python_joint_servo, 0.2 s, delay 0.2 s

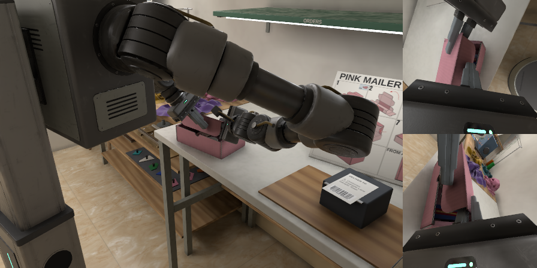R joints 56 47 -100 114 11 -12 -7, 505 -78 107, 50 81 -30, 52 0 86, 7. L joints 77 14 -99 120 -55 -48 80, 452 -39 107, 43 -48 -76, -87 1 -50, 0. Torso joints 759. Base. Camera -289 -658 526, 69 59 -42, 64 -77 -2
right.servo_j([0.971, 0.825, -1.737, 1.989, 0.198, -0.205, -0.121])
right.gripper.move(0.007)
left.servo_j([1.343, 0.247, -1.729, 2.096, -0.958, -0.845, 1.398])
left.gripper.move(0.000)
torso.move(0.759)
base.move(0.000, 0.000, 0.000)

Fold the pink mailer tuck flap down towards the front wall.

right.servo_j([0.891, 0.814, -1.738, 1.960, 0.313, -0.151, -0.292])
right.gripper.move(0.000)
left.servo_j([1.314, 0.253, -1.738, 2.080, -0.929, -0.862, 1.354])
